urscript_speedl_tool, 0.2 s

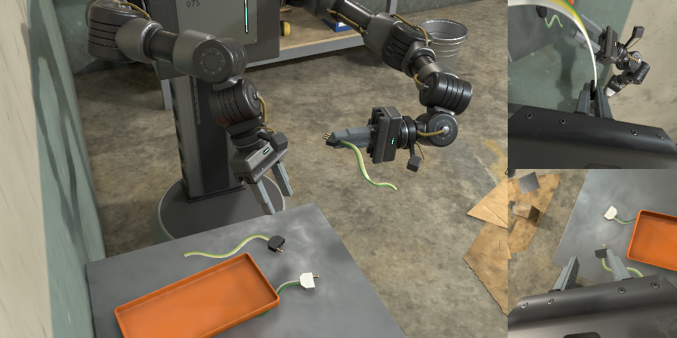R 28 701 759, 36 90 -26, -58 0 -82, 52. L 158 654 884, -98 -2 -17, 2 -100 3, 9. Camera 809, -1 64 77, 100 2 0

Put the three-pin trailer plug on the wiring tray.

speedl(in_tool([0.053, -0.140, -0.171, 0.02, 0.09, -0.14]), a=5) # right
rq_move(134) # right
speedl(in_tool([0.000, 0.000, 0.000, 0.00, 0.00, 0.00]), a=5) # left
rq_move(255) # left
